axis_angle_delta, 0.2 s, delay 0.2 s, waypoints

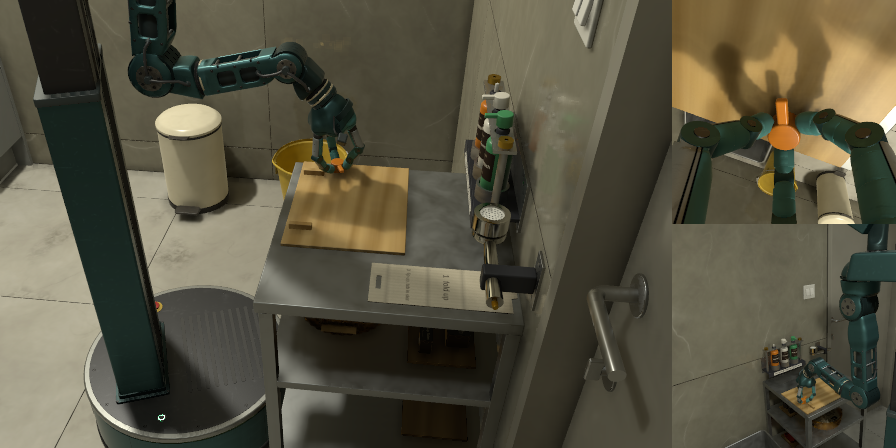R 373 -95 34, 14 7 -99, -85 53 -8, 22, tips 0 -19 152, 17 10 152, -17 10 152. Base. Camera 53 -1251 773, 21 77 -60, 97 -26 1

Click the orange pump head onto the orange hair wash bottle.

position: 0.4 -1.6 3.5; rotation: -0.13 -0.17 -0.98 9.5; gripper: 0.8; thumb: 0.0 1.2 -0.5; index: -1.6 -0.8 -0.8; middle: 1.6 -0.9 -0.8
